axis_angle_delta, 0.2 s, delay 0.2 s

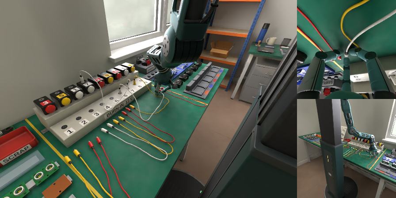R 336 -279 21, 27 -10 -96, 76 64 14, 19, tips 0 -18 153, 15 9 152, -16 9 152. Base. Camera -12 304 442, 48 -66 -58, -80 -60 2

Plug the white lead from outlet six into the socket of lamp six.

position: 0.5 -0.1 -0.3; rotation: -0.47 -0.88 0.03 0.8; gripper: 1.2; thumb: 0.0 0.5 0.0; index: -0.4 -0.2 0.0; middle: 0.1 0.0 0.0
base: 0.0 0.0 0.0
